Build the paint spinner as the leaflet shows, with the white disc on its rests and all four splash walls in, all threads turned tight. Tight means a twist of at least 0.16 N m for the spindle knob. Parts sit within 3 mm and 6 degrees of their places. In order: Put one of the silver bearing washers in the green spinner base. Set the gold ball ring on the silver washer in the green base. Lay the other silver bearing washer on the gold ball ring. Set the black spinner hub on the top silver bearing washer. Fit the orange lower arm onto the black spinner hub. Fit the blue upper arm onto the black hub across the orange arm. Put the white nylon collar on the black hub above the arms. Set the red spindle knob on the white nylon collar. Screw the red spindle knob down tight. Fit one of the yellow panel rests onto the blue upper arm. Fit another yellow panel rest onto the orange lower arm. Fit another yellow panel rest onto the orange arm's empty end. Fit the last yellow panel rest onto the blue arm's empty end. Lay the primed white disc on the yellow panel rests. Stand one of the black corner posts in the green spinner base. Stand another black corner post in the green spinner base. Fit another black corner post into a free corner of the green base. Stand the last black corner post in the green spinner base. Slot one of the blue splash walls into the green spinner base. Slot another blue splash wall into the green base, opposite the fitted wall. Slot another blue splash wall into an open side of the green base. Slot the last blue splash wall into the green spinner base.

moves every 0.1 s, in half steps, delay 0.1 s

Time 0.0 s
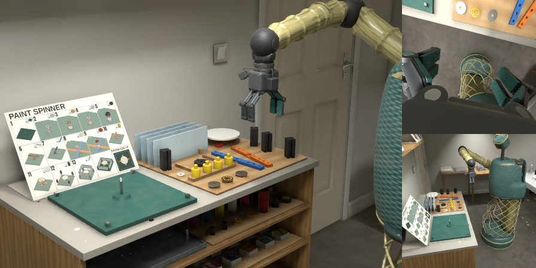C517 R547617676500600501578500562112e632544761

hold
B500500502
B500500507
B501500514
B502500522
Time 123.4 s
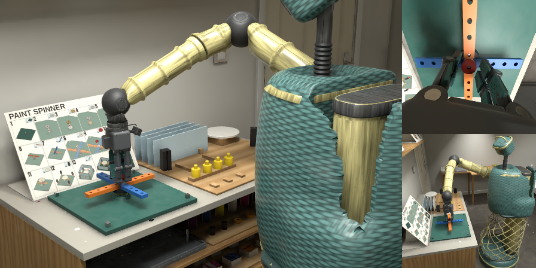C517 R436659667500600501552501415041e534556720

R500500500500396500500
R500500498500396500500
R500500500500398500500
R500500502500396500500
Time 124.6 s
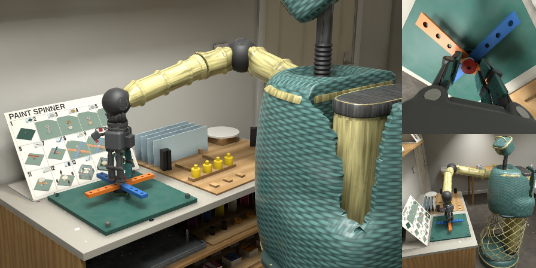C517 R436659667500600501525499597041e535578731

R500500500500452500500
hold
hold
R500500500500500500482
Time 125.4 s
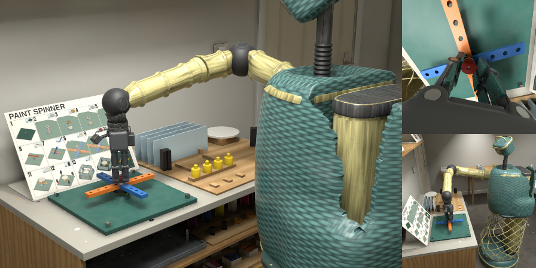C517 R436659667500600501485499599029e536581732

R500500500500556500500
R500500500502590500490
R500500500502602500500
R500500500500604500500e499466488
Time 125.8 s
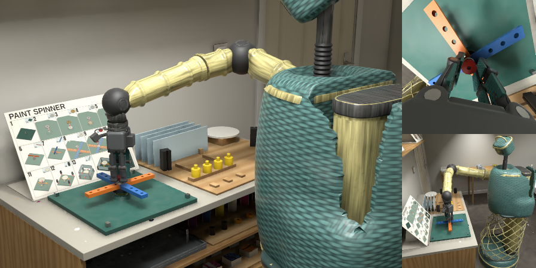C517 R436659667500600501522499598029e535579731

R500500500500604500500
R500500500502604500500
R500500500502602500500
R500500500500602500500
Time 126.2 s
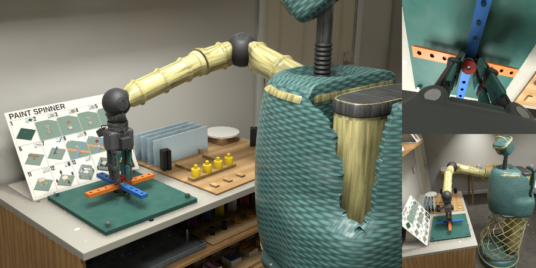C517 R436659667500600501584499554029e535572729

R500500498500604500500
R500500498502604500500
R500500498502604500500
R500500498500604500500
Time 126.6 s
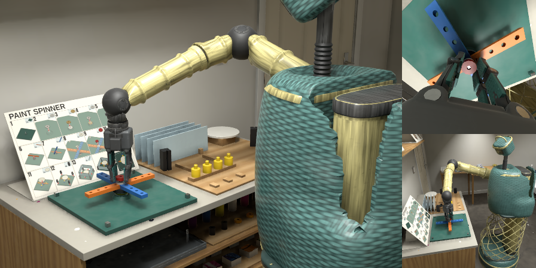C517 R436659667500600501598500481029e535565726

R500500498500604500500e497458474
R500500498500604500500
R500500498500604500500
R500500498502602500500
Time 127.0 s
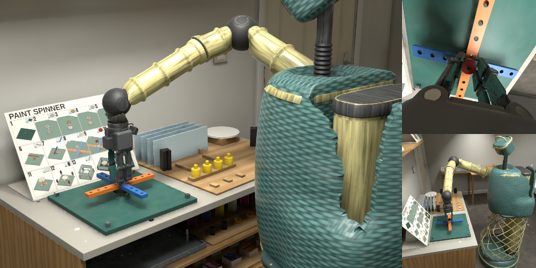C517 R437659667500600501556501417029e534557721

R500500498502602500500
R500500498500604500500e493454459
R500500498500604500500
R500500498502604500500
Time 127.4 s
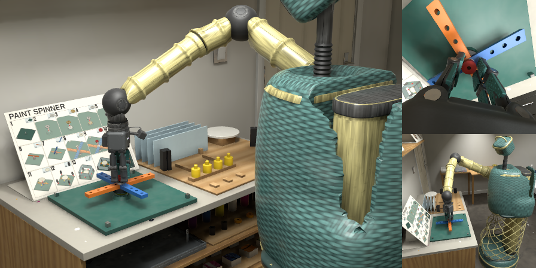C517 R437659667500600501483501402029e533548713

R500500498502604500500
R500500498500588500500
R500500498500548500500
hold
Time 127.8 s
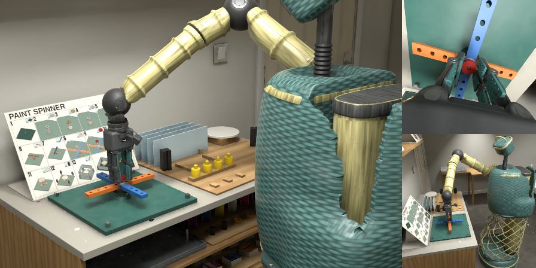C517 R436659667500600501421500438029e532539704

hold
R500500500500498500512
hold
hold
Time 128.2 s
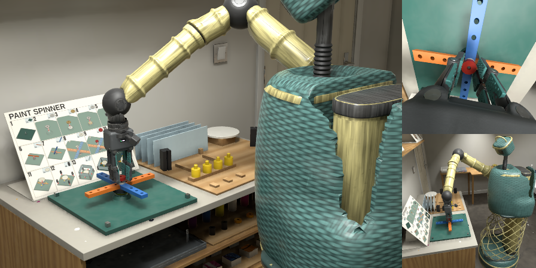C517 R436659667500600501417500444030e532538703

R500498500
R500498502500498500500
R500498500500466500500e501510512
R500500500500424500500
